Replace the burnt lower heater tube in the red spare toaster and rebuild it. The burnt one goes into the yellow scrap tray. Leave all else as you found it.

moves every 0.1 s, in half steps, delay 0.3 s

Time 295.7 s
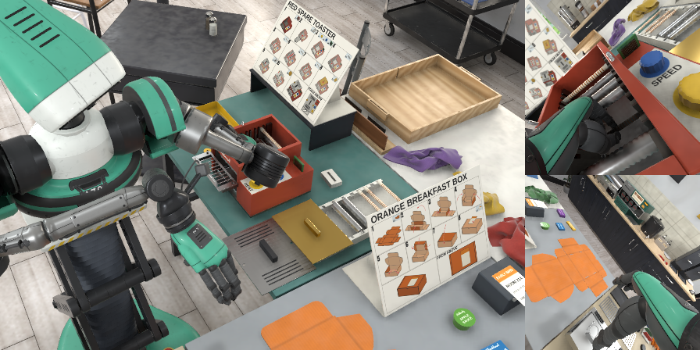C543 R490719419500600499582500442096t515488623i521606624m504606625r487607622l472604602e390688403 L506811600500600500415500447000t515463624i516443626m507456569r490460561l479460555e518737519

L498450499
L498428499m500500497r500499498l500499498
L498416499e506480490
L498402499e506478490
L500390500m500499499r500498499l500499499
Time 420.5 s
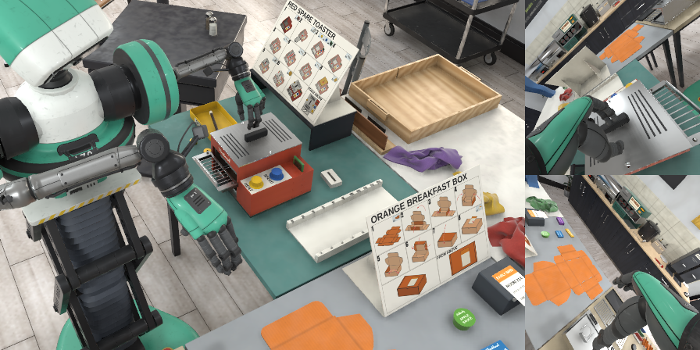C543 R490697420500600499582500443096t515488623i521606624m504606625r487607622l472604602e388664406 L504772612501600499439501579036t515479625i523428626m506428626r490460566l479461559e424729587

L424548556501462503500e512548451
L429566552502464501500e525546454
L435578546502468501500e536542462
L439586544501470503500e543534473
L443588544501472503500e537524486
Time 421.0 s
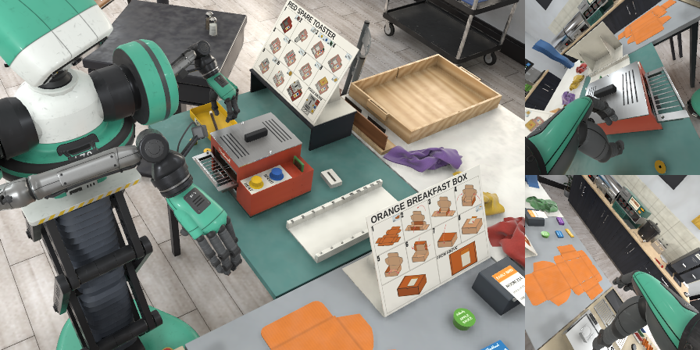C543 R489697419500600499582500443096t515488623i521606624m504606625r487607622l472604602e388664406 L485779627501600499416501555036t515479625i523428626m506428626r490460566l479461559e421739575

L444588543502472501500e520508499
L444586543503474502500e502494511
L444582540503474502500e497486519
L453570536503478502500e502488523
L465554530502482501500
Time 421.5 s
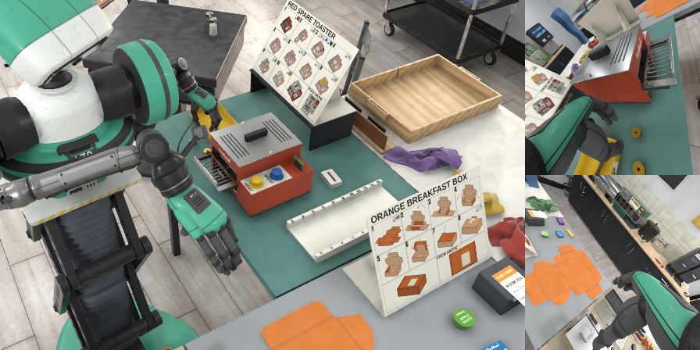C543 R489697419500600499582500443096t515488623i521606624m504606625r487607622l472604602e388664406 L469800638501600499405501530036t515479625i523428626m506428626r490460566l479461559e429746569

L481528519502490501500
hold
L502500501
L501500498502500501500
hold
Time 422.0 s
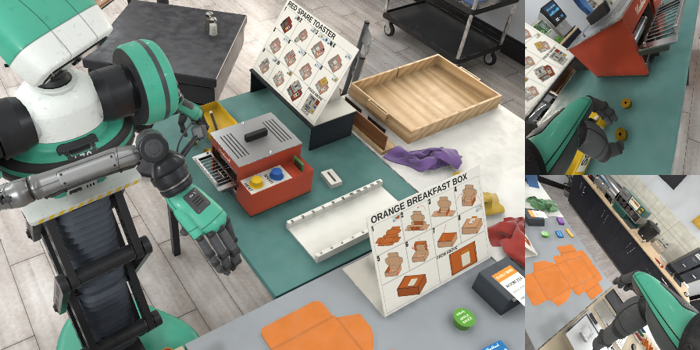C543 R489697420500600499582500443096t515488623i521606624m504606625r487607622l472604602e388664406 L458815646500600499401501514036t515479625i523428626m506428626r490460566l479461559e429743575

hold
hold
hold
hold
L502500501
hold
